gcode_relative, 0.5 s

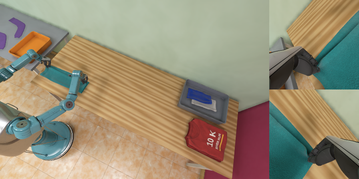R 647 -223 48, -33 -3 -94, 94 8 -33, 0, tips 17 35 125, 21 50 125, 4 49 124. L 642 218 46, -33 2 -94, -94 6 33, 0, tips 15 -37 125, 22 -50 126, 6 -50 125. Base. Camera 206 -881 1296, 43 12 -90, 41 -91 8

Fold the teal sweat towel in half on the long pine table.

T1 G91 G1 X18.8 Y-1.7 Z-8.9 A0.1 B0.6 C-0.3 S0.0
T2 G91 G1 X15.4 Y0.5 Z-8.9 A0.0 B0.2 C0.5 S0.0
